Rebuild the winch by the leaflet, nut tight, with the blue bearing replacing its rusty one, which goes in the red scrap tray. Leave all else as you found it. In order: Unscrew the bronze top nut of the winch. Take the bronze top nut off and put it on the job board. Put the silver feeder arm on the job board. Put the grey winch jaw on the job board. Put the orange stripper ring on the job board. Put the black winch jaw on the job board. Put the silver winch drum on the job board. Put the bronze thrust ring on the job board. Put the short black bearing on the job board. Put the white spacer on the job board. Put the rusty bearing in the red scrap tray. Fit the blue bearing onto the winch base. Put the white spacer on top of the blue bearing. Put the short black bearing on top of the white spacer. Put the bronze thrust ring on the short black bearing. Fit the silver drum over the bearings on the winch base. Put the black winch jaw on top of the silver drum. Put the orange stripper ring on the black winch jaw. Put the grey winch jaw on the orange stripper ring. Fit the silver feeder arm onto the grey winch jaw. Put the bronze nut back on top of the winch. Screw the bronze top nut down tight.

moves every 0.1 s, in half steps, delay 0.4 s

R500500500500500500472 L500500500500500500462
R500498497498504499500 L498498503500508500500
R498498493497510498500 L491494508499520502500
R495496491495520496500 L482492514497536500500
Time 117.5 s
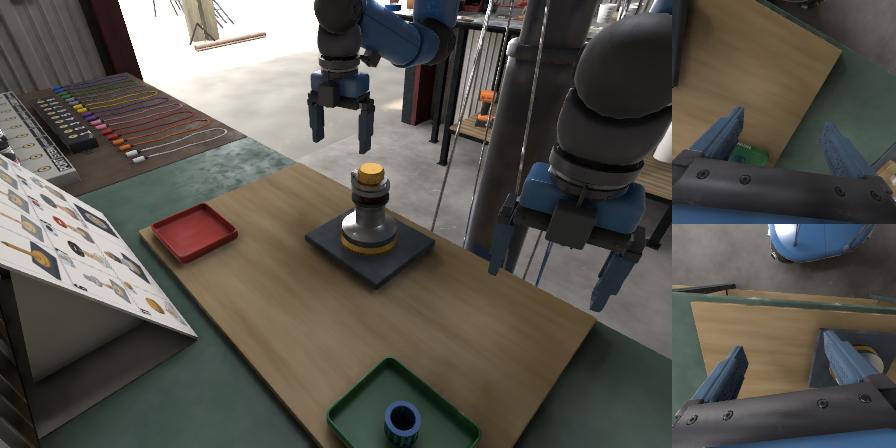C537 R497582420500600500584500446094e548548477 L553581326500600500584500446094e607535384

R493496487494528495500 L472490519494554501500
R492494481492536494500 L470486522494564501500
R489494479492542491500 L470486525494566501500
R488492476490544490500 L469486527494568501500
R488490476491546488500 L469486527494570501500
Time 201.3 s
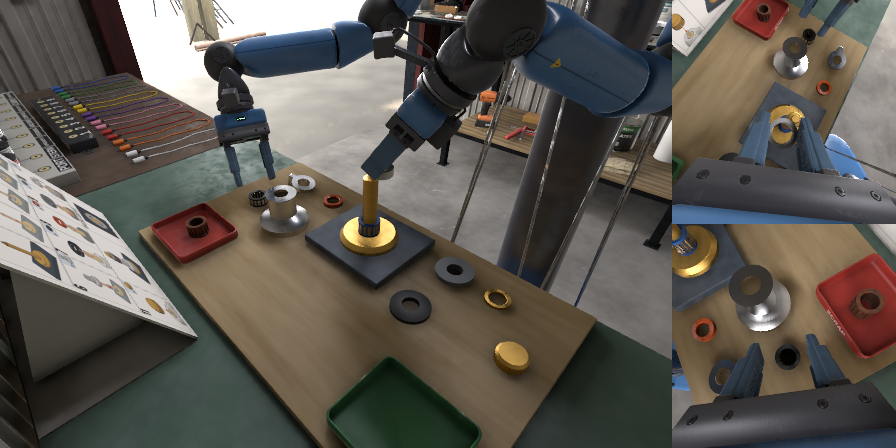C537 R456596411522582447408500461053e519535461 L508567374449582526546500589034e611543383

hold
hold
hold
R500506500 L502514501
R500514500 L502530501
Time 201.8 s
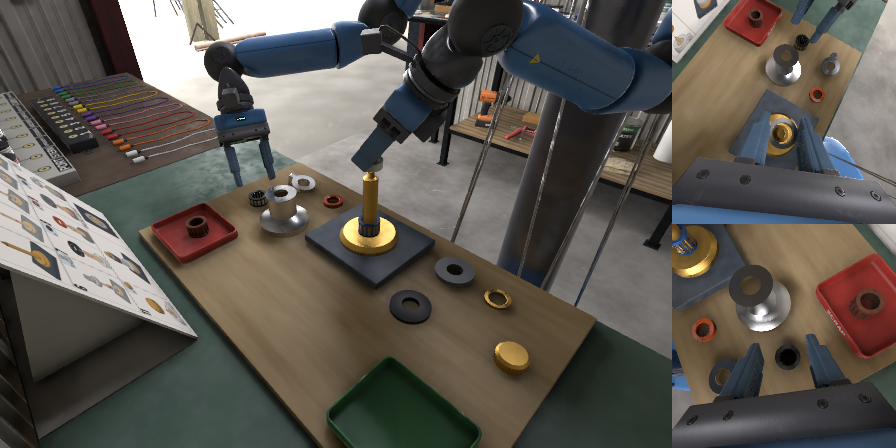C537 R456596411522582447408500461053e519535461 L506568379449582526546500589034e610543385

R501522498 L500532500
R501524498 L500532500
R498522499 L502544501
R498518499 L502558501
R500514500 L500560500
R502510501 L501556498
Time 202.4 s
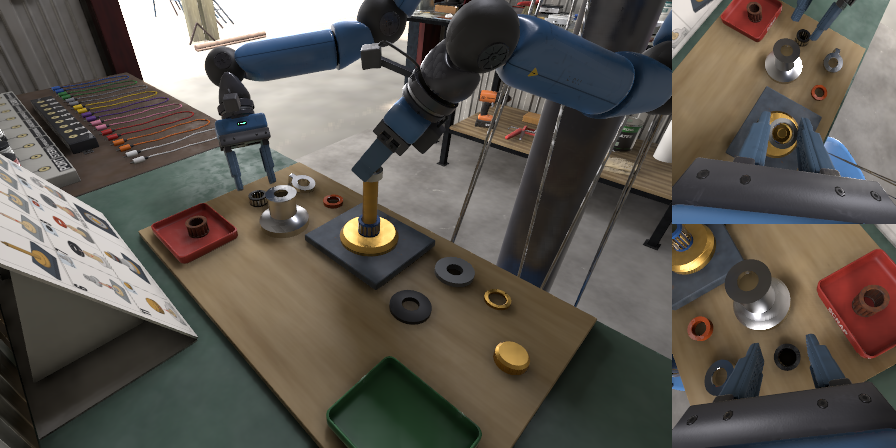C537 R456600411523582447408500461053e518534461 L506573379449582526546500589034e611543385

R500508500 L503542499
R500508500 L502528501
R500504500 L500518500
R500502500 L500510500
R500502500 L500504500
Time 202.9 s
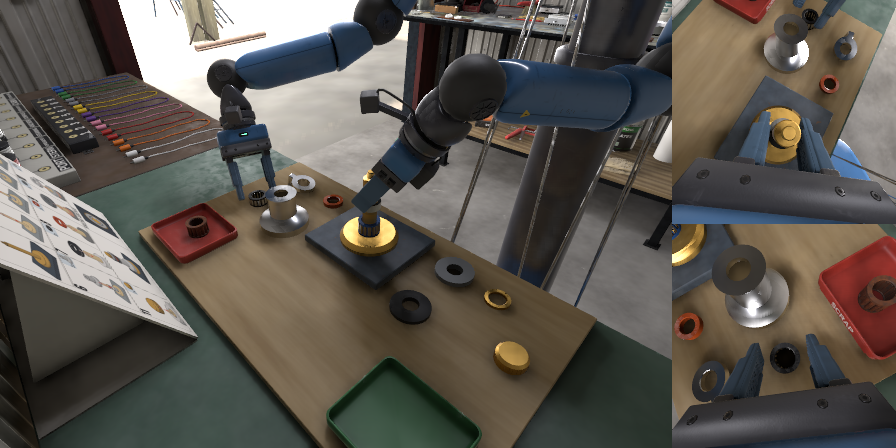C537 R456604411522582447408500461053e517533460 L506589379449582527546500589034e613544386

hold
hold
R502498501500500500473 L500500500498500499514
hold
R499500502
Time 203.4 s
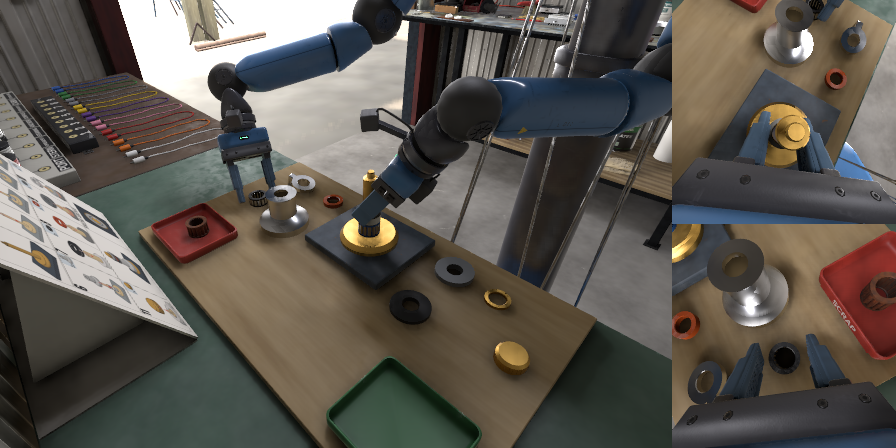C537 R456605411522582447408500461053e516533460 L506592379449582526546500589034e613544386

hold
R500500500
hold
R500496500 L503498499500500500505
R502478501 L511490494
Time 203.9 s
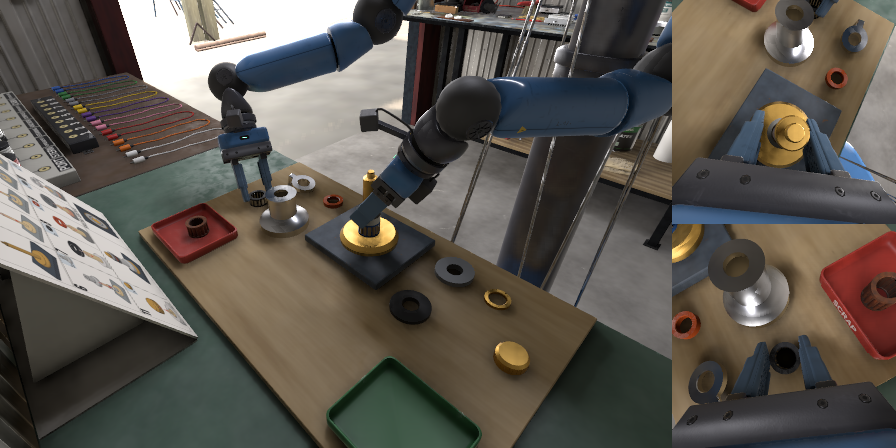C537 R456605411522582447408500461035e516533460 L506592379449582526546500589048e613544386

R503452497 L523480488
R515426489 L536470483
R529408482 L544466478
R547410470 L555476467
R563422459 L564490458
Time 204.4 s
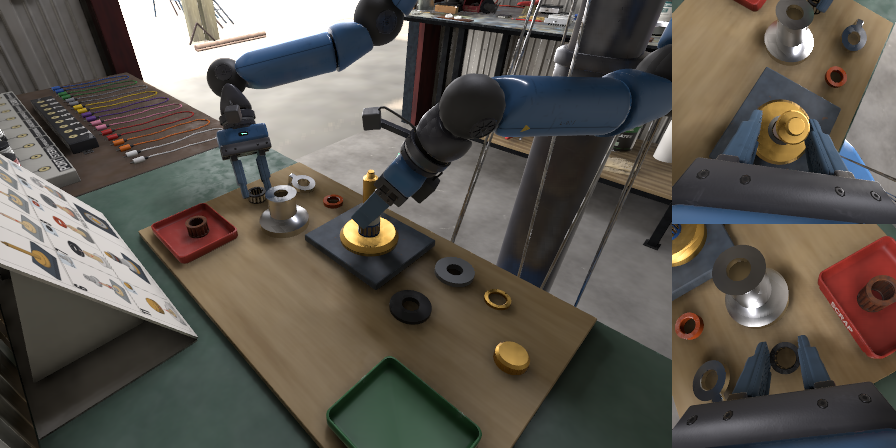C537 R456602411522582447408500461035e517533460 L508591378449582526546500589053e614544386

R573436451 L567504450
R580446445 L566514448
R585454443 L563520449
R587462444 L563524449
R588468442 L561526448500500500500
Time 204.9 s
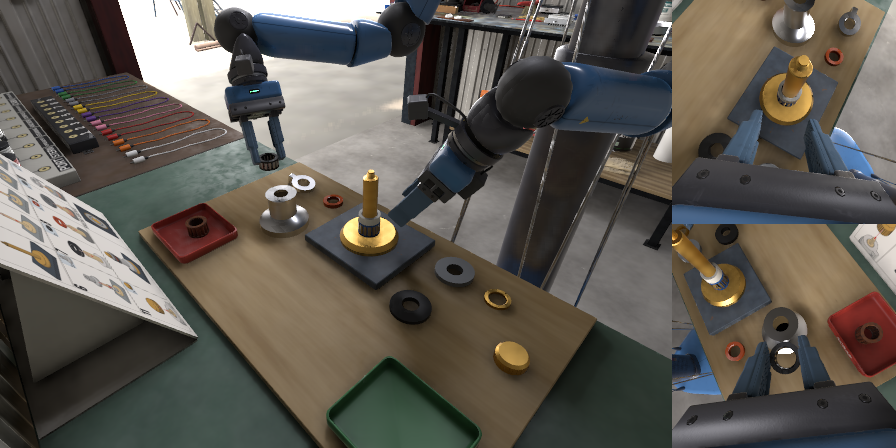C537 R467580403521582447408500462035e528539460 L522585369449582526545500589053e623546387

R588474442 L562530450
R589482440 L560532451
R585490443 L554534455
R570496454 L540528467
R551500467 L526520479
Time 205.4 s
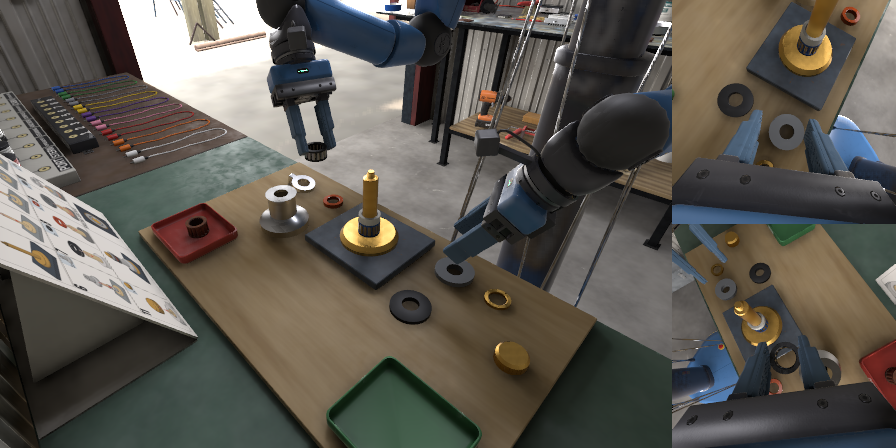C537 R491569388522582448408500461035e541544459 L540591355449582526546500589053e632547388

R527500483 L513512490
L503504497
hold
hold
hold
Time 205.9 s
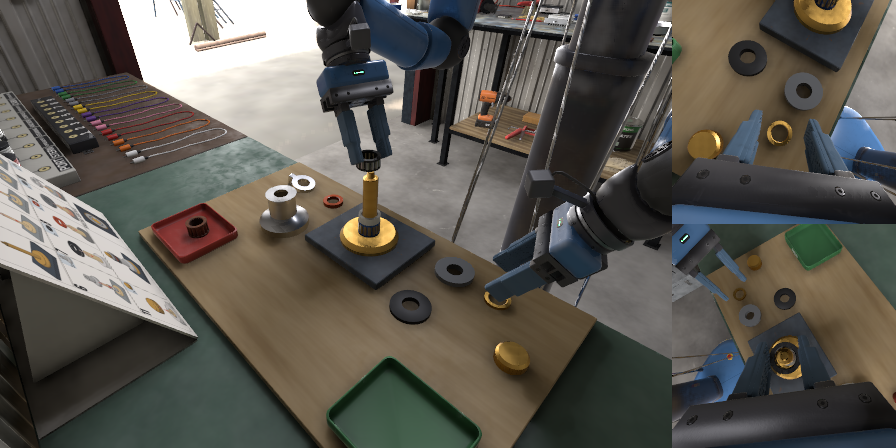C537 R509567375522582447408500461035e550545458 L551599345449582526546500589053e635548389

hold
hold
L500498500
hold
hold
